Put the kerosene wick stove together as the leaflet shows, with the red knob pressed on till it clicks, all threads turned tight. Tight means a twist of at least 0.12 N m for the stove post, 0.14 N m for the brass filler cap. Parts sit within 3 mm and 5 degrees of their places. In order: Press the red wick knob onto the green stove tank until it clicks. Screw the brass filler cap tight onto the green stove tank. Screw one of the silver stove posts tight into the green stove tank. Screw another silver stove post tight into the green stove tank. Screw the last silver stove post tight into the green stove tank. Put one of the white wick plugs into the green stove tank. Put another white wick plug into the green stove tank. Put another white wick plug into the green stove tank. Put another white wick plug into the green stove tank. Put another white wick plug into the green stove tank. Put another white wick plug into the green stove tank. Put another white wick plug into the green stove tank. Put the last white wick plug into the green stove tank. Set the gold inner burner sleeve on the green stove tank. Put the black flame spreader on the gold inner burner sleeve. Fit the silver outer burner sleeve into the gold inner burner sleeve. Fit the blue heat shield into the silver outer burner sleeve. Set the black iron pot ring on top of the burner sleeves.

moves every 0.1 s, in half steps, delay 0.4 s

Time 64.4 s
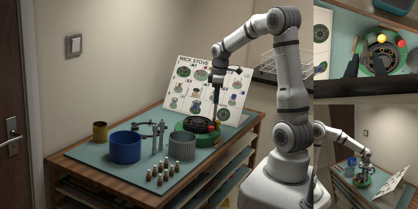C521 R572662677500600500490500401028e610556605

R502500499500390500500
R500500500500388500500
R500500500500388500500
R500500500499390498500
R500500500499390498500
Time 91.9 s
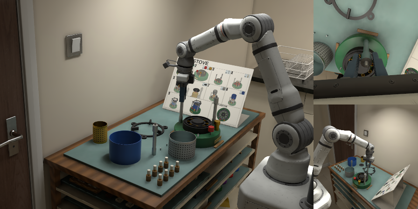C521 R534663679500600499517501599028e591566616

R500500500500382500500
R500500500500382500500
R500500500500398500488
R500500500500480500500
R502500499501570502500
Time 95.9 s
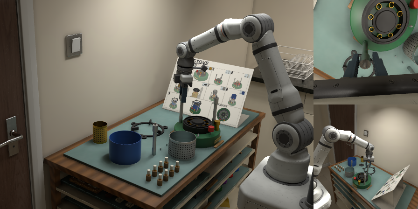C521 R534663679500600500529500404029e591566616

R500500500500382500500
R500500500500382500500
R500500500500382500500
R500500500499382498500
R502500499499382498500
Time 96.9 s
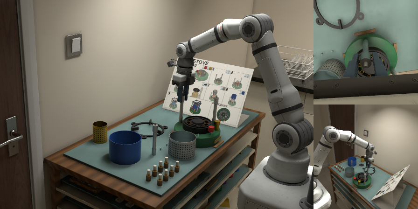C521 R534664679500600499558500582029e591566616

R500498500500382500500
R500500500500382500500
R500500500500382500500
R500500500500382500500
R500500500500398500488
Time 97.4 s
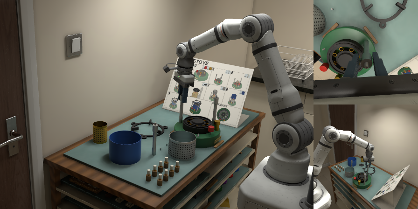C521 R534664679500600500453500588029e591566616

R500500500500480500500
R502500499500570500500
R502500499500612500500
R503500500500618500500
R504500499500618500500
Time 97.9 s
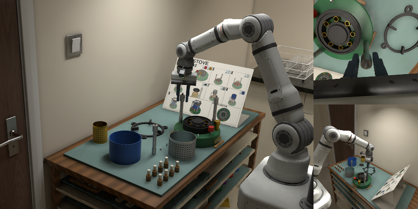C521 R534664679500600500401500510029e591566616

R504500499500620500494
R504500499500620500500
R504500499500620500500
R503500497500620500500
R503500497500620500500
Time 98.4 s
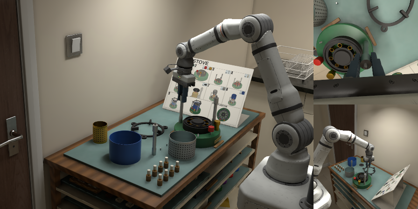C521 R534664680500600500457500590022e591566616

R505500496500620500500
R505500496500620500500
R505500496500618500500
R505500496500618500500
R502500496500620500500
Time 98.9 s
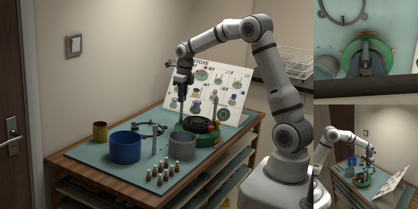C521 R534664680500600500562500578022e591566616

R502500496500620500500
R502500496500620500500
R502500496500620500500
R502500496500620500500
R502500496500618500500
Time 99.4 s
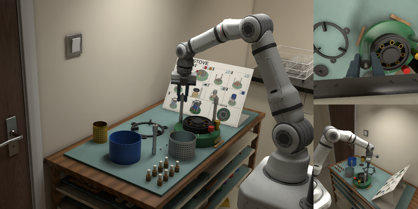C521 R534664680500600500598500479022e591566616

R500500497500618500500
R500500497500620500500
R500500497500620500500
R500500497500610500500
R502500499500568500500
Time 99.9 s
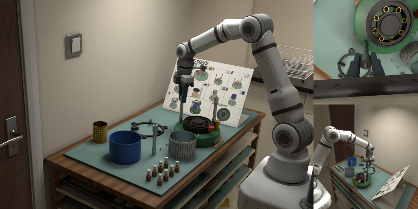C521 R534664680500600500524500403022e591566616

R502500499500524500500
hold
hold
R502500499500454500510
R502500499500408500507
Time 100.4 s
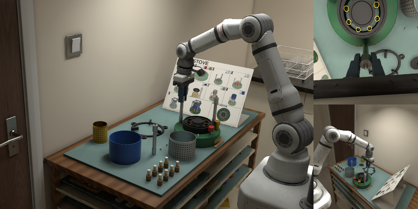C521 R534664679500600500441500419022e591566616

R502500499500390500500
R500500500500388500500
R500500500500390500500
R500500500500390500500
R500498500500390500500
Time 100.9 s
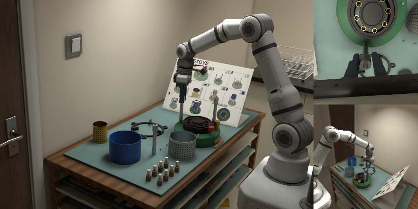C521 R534664679500600500481500402029e591566616

R500498500500390500500
R500500500500390500500
R500500500500388500500
R500500500500388500500
R500500500500390500500
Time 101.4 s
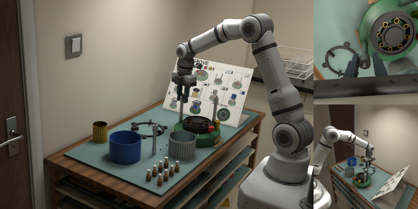C521 R534664679500600500575500434029e591566616

R500500500500390500500
R500500500500390500500
R500500500500390500500
R502500499502390499500
R502500499502390499500
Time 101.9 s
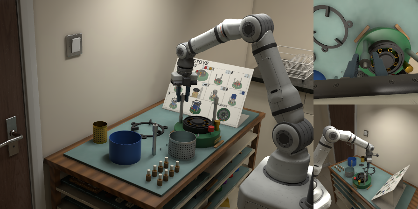C521 R534664679500600500595500533029e591566616

R500500500500390500500
R500500500499390498500
R500500500499390498500
R500500500500390500500
R500500500500390500500
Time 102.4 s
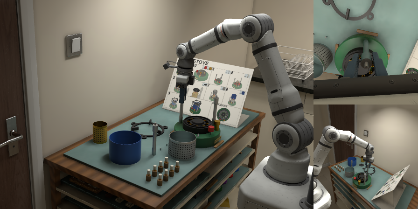C521 R534664679500600500520500598029e591566616

R500498500500390500500
R500500500500390500500
R500500500500390500500
R500500500500390500500
R500500500500388500500
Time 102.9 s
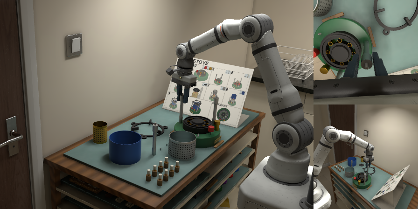C521 R534664679500600500419500558029e590566616

R502500499500396500500
R502498499500436500500
R500498500
hold
R500500500500500500500
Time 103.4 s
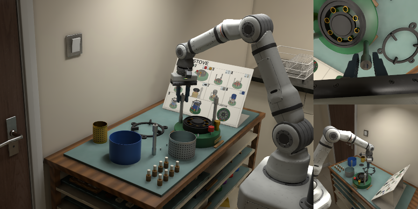C521 R534665679500600500405500469029e590566616

hold
R500500500500508500484
R500500500500544500500
R500500500500584500500
R500500500500602500500
R503500500501606502500
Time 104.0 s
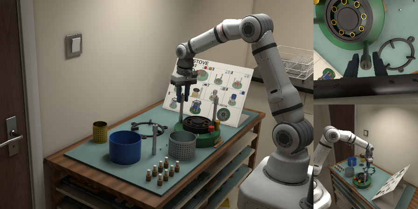C521 R534664679500600500412500452029e591566616

R503500500501606502500
R503500500500606500500
R503500500500606500500
R503500500500608500500
R504500499500608500500
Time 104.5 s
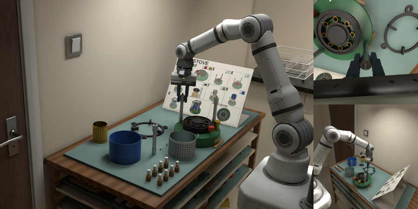C521 R534664679500600500402500522021e591566616

R504500499500606500500
R504500499500606500500
R504500499500606500500
R506500498500606500500
R505500496500606500500
